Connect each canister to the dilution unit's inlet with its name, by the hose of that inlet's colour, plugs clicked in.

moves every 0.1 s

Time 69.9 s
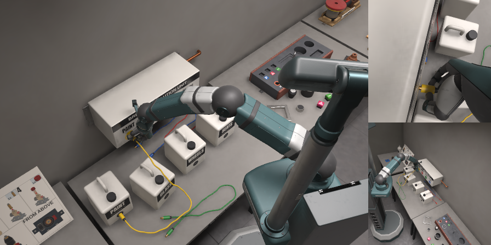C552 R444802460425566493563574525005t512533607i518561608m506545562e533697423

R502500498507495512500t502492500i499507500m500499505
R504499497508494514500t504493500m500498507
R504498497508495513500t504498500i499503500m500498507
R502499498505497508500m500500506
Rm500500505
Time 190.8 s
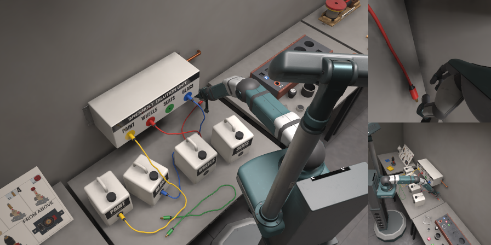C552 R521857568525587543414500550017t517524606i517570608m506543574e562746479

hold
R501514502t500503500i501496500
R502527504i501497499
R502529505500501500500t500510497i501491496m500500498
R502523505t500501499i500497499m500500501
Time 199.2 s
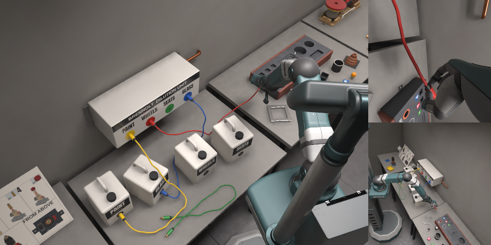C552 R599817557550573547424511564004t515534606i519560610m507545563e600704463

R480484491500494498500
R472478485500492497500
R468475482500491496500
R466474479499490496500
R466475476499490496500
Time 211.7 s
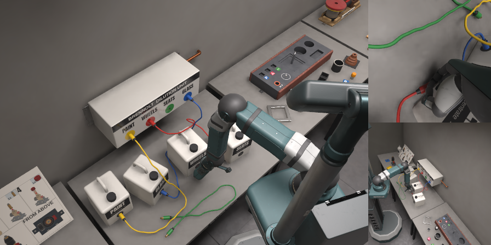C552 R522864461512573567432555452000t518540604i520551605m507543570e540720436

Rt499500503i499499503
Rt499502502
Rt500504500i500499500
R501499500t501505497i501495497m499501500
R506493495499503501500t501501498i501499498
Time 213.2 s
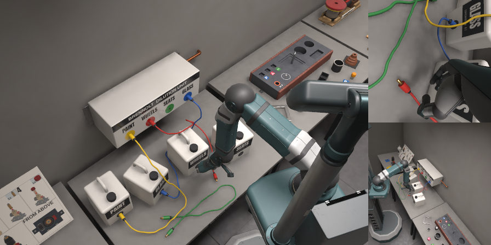C552 R531854456529586541407536492017t517524607i517569608m506543574e545709437

R506493501496517506500
R507493500495517505500
R507493501495516505500
R507493502496516505500
R507494503496517505500
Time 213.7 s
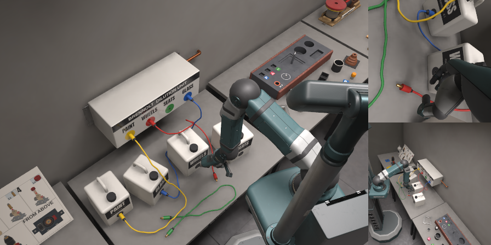C552 R535850456531592524406526520017t517524607i517569608m506543574e548706439

R507495503496517506500
R507495503496517505500
R507496503495516505500
R507496503496516505500
R508497502496517506500
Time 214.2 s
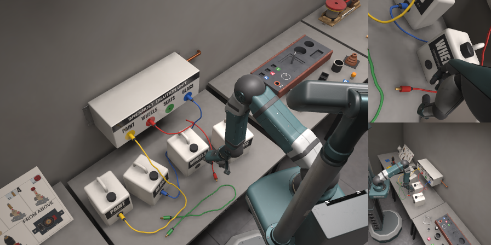C552 R538848457525597507414519547017t517524607i517569608m506543574e552703441

R508497502496517506500
R508498501496516506500
R508499501496516506500
R508501501496517506500
R507502500496516506500
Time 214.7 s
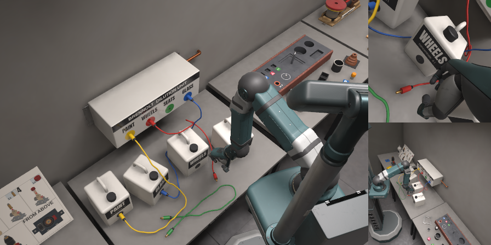C552 R542848456513599492431515571017t517524607i517569608m506543574e555703444

R505503501496516506500
R503504503495517506500
R501504505495517506500
R499505507495516506500
R497506509495516506500
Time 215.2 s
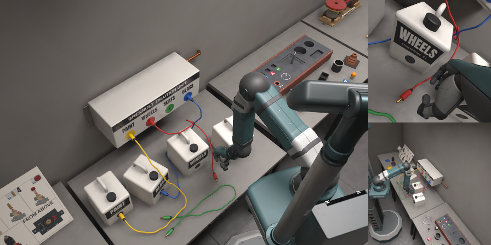C552 R541850458498598481454516588017t517524607i517569608m506543574e557706447

R495507510495516506500
R493509512495516506500
R492511514495516506500
R491515514495513505500
R490519514496509503500
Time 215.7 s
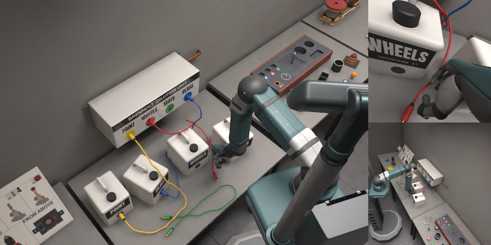C552 R537856464483595475477521595017t517524607i517569608m506543574e557712450

R492522510498505502500
R494525506
R496522502
R498517501
R499511501
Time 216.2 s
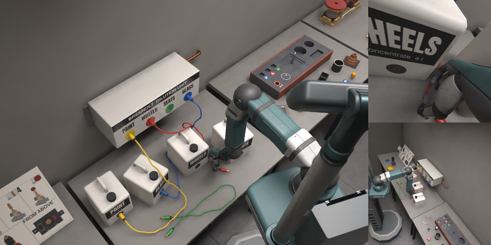C552 R533868467480594474480522596017t517524607i517569608m506543574e555724452

R500506501
R500504500
Ri499502501
Ri499503502
Ri499504502
Ri499505503
R501502493499499499500
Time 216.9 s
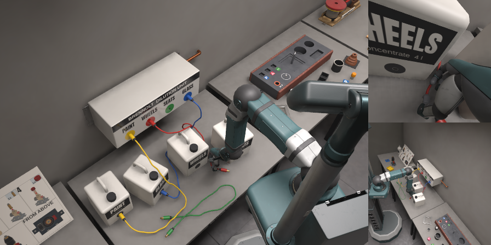C552 R533868468479595475480521596016t517524607i518567606m506543574e555725452

R503502486i498506503
R505502481499498499500
R506503479
R506504479498499499500
R506504479498498499500i499498501
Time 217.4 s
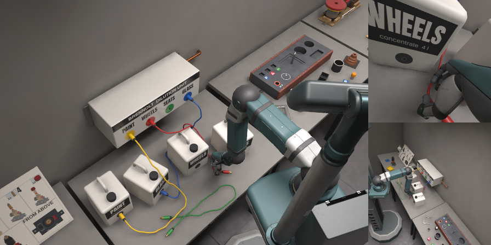C552 R536868461480595475477520595019t517524607i516574608m506543574e554725451

R506498484500497499500i500497501
R505492490502496499500i500496501
R506487495505495500500i500496500
R509486497507493499500
R509488499507493499500i500499499
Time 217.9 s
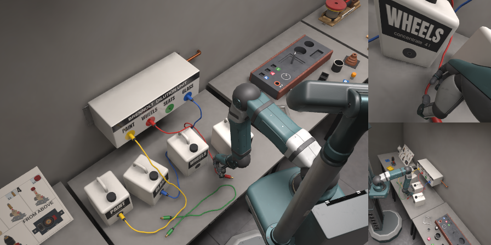C552 R539864457482596479471515594018t517524607i517570609m506543574e554722450

R508490499507494499500
R505493499504496499500
hold
hold
hold
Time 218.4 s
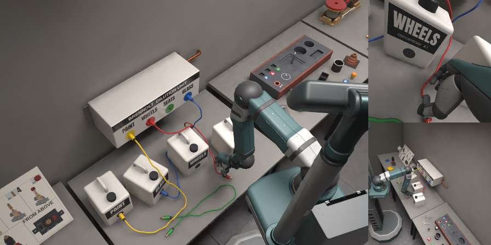C552 R542860457485598485463509593017t517524607i517569608m506543574e555720451

hold
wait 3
R506501499505495499500
R513502498510490497500
R515502499512488496500
R515502501512489495500
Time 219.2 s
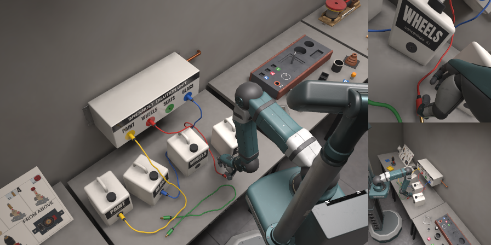C552 R547861457491600498451498587017t517524607i517569608m506543574e556723452

R515502505512490495500
R514503506512491495500
R510505505509492495500
R506508502506493495500
R504509501505493495500
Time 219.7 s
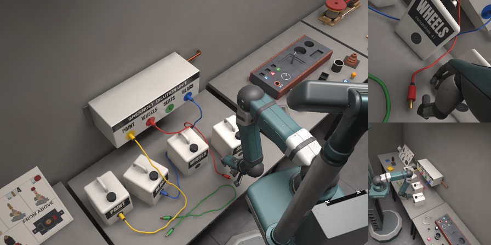C552 R553864459500599514437489577017t517524607i517569608m506543574e559730455

R503509500504493495500
R500510499503495496500
R497511498501496499500
R491507494498500502500
R487502490495503505500
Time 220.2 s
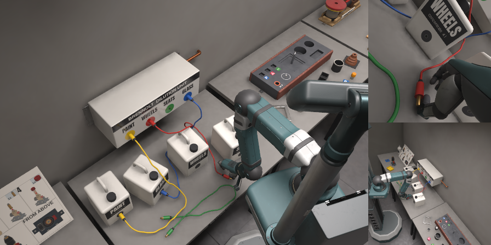C552 R552868458502599516432490573017t517524607i517569608m506543574e557735455

R485500488494505507500
R485500489493506508500
R484500491493506508500
R482500494494506508500
R482500498494507508500
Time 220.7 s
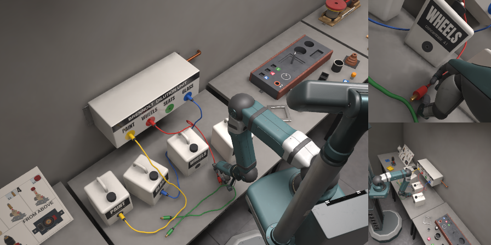C552 R542868453488599504443490581017t517524607i517569608m506543574e551735450

R484500502494509509500
R485500506495510510500
R487501507495510510500
R493501504497507506500
R498500502
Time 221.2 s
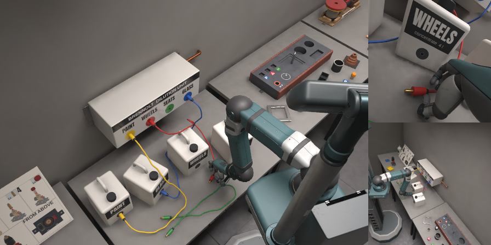C552 R535869455474596499458490590017t517524607i517569608m506543574e549736449

hold
R500499500500500500500
R500500499500501501500
R499500495498504505500
R498500491496507509500
